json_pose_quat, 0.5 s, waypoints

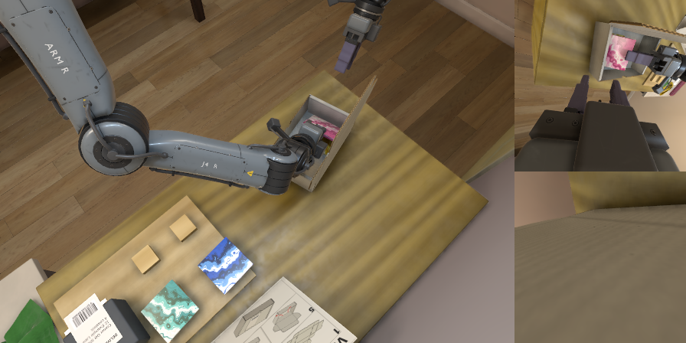R 403 10 70, 2 79 -61, -1 -61 -79, 7. L 378 168 159, 0 -53 -85, -1 -85 53, 40. Base. Camera 525 -438 814, -25 33 -91, 84 53 -4
{"right": {"position": [0.403, 0.010, 0.070], "rotation": [0.442, -0.897, 0.008, -0.005], "gripper": 0.007}, "left": {"position": [0.378, 0.168, 0.159], "rotation": [0.277, 0.961, -0.004, 0.000], "gripper": 0.040}, "base": [0.000, 0.000, 0.000]}

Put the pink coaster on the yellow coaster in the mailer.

{"right": {"position": [0.404, 0.009, 0.068], "rotation": [0.442, -0.897, 0.009, -0.006], "gripper": 0.054}, "left": {"position": [0.378, 0.168, 0.160]}}
